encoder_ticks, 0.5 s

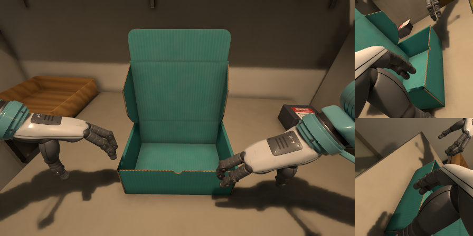R joints 81 60 -52 134 99 -73 -18, 381 -150 151, 17 0 -99, 5 100 1, 96, tips 15 -9 124, 21 103 125, 4 104 126. L joints 81 71 -54 127 107 -62 -8, 414 186 167, 0 -18 -98, -45 88 -16, 83, tips 15 3 124, 21 -95 126, 4 -96 126. Torso joints 243. Base. Head 0 36. Camera 183 0 451, 81 0 -58, 0 -100 0
2969,2731,1459,3574,3176,1213,1846,96,15,-9,124,21,103,125,4,104,126,2965,2859,1436,3491,3261,1341,1952,83,15,3,124,21,-95,126,4,-96,126,243,0,0,2048,2047,2453

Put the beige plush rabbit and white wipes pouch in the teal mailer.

2968,2731,1459,3574,3176,1213,1845,96,15,-9,124,21,103,125,4,103,126,2997,2750,1417,3541,3203,1243,1816,84,15,3,124,21,-96,126,4,-96,126,243,0,0,2048,2047,2455
